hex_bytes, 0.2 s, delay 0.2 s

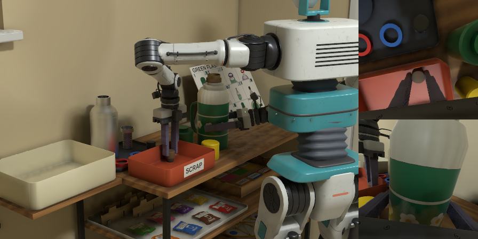R 114 632 2169, -98 18 6, 6 0 100, 123. L -30 681 1982, 0 100 0, 69 0 73, 34. Base. Camera 725, 0 27 96, 100 0 0

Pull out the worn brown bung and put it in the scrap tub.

8008008008008008001EE800800800800800800767800800800
